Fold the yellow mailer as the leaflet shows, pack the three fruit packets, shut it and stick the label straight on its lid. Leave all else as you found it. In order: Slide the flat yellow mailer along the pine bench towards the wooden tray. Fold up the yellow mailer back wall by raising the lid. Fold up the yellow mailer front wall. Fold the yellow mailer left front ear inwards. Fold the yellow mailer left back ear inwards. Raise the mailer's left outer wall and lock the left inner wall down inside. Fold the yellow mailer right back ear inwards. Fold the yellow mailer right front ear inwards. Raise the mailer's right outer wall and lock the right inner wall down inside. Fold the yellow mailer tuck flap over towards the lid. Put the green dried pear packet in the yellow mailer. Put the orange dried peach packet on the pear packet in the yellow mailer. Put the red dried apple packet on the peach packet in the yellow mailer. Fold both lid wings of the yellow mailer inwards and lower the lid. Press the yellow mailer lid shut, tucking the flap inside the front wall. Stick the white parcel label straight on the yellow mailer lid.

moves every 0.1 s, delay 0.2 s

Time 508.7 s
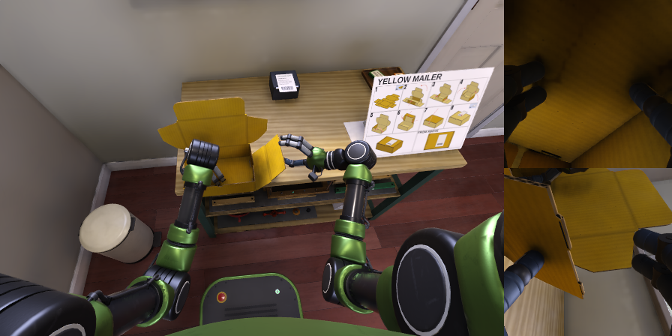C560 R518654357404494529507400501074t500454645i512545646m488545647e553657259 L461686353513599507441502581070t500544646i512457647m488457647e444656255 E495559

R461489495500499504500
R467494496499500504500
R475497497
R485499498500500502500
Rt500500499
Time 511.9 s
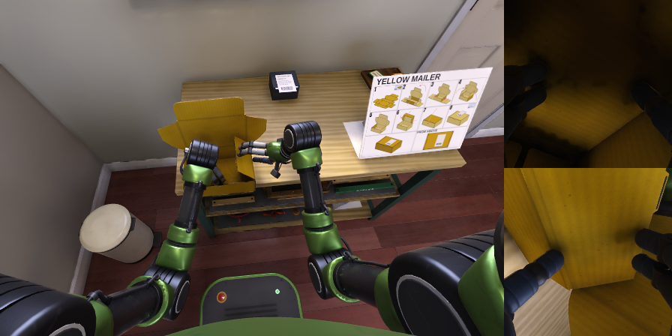C559 R495664356426562527434425491057t500472643i512547646m488545647e544656267 L460687354514599507441503581070t500545645i512459647m488457647e444656257 E495559

R499502504499500500500t500455498i500489500m500493500 L499503503t500495500
R501501504i500487500 Li500493501
Rt500456499i500487499
Ri500492499
L501503499500500500500
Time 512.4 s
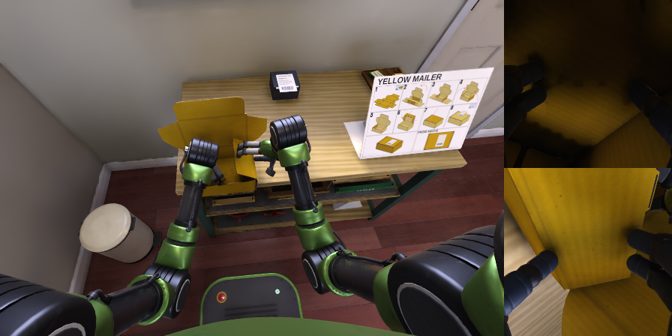C560 R495662356432568528427432491058t500462644i512536647m488539647e543655268 L461686354514599506441503581069t500542645i512455647m488457647e445656256 E495559

Rt500470498i500499500 Lt500499501i500499500
Rt500473498i500502501 L500503500
Rt500476499i500504501 Lt500500501
Rt500478499i500505501 Lt500501500i500500499
Rt500502501i500504501m500499500 Li500501500
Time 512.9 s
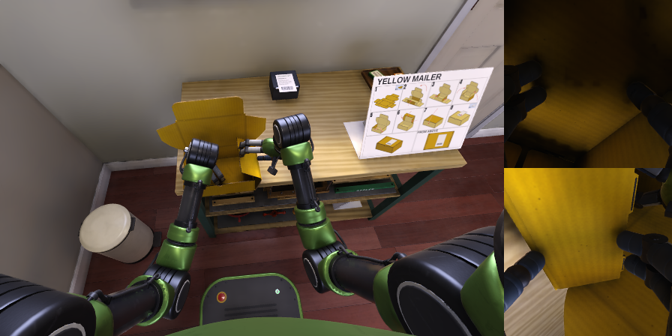C560 R496662356433569528427432491073t500446644i512533646m488538647e543655269 L460686354514599507441502581070t500543646i512454647m488457647e444656256 E495559

Rt500522502i500506500m500502500 Li500502500
Rt500526501i500491499m500494499 Lt500502500i500503500
Rt500519500
Rt500511499i500490499m500493499 Lt500502500i500503500
Rt500503500i500507500m500504500
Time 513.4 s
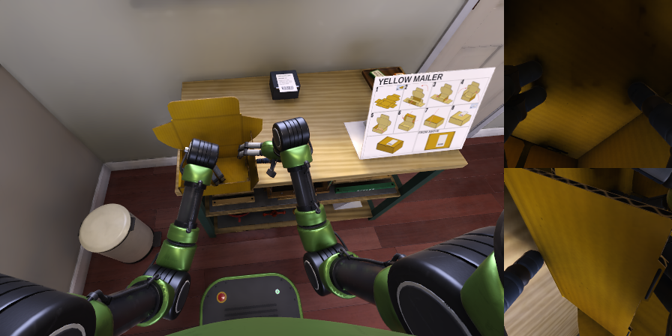C560 R495665355431567527429430492057t500459645i512531646m488535646e544655266 L461686353514599507441502581070t500543645i512455647m488457647e444656255 E495559

Rm500505501
Rt500499501m500505501 Li500502500
hold
hold
R501497499500500503500t500499500i500502500m500502500 L500501499t500499500
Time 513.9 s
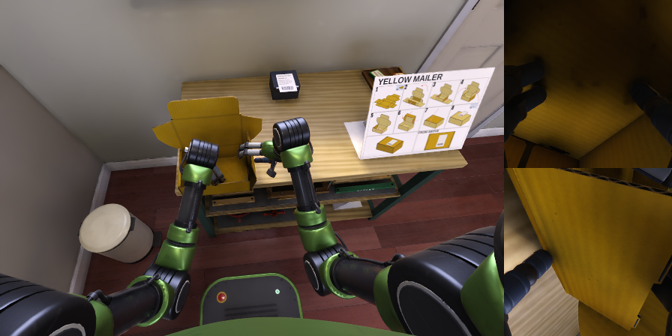C560 R495665355431567527429430492060t500461646i512537646m488538647e544655266 L461686353514599507441503581071t500545645i512457647m488457647e444656255 E495559

R502494499499500507500t500492500i500508501m500508500 L499499499
R505490500497501514500t500491500 L496497499
R508487500496501520500t500492500i500506500 L492496499500501500500
R511488500496500525500 L489498499i500499500
R513490499496500529500t500501500 L488502498500502500500
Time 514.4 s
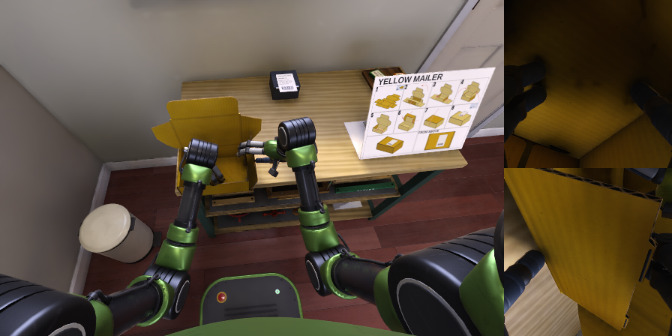C560 R496662355424559526438422494076t500452646i512544647m488545647e545656265 L460686353514599506441503581070t500545645i512458647m488457647e444656254 E495559

R514495499496500531500 L490506498
R515499499497500531500 L492509499
R515505499497500529500 L496510499
R514511499498500526500 L498512499
R510518499498501521500
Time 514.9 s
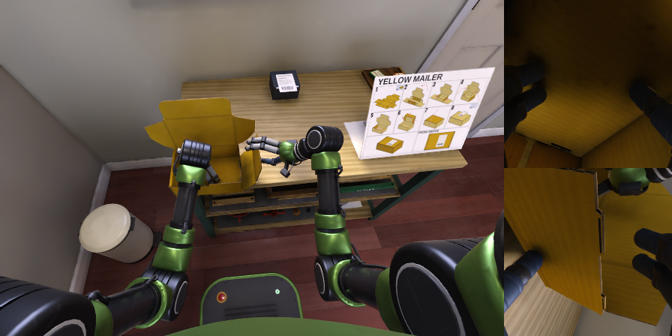C560 R501659356406525523474404498076t500453646i512546647m488545647e550657261 L456686353514599507443502582069t500543645i512456646m488457647e443656254 E495559

R506523500499501515500 Li500501501
R500525500499501509500
R495524499 Lt500502501
R489518499500500500500 Li500502502
R485513498501500496500 Li500503502
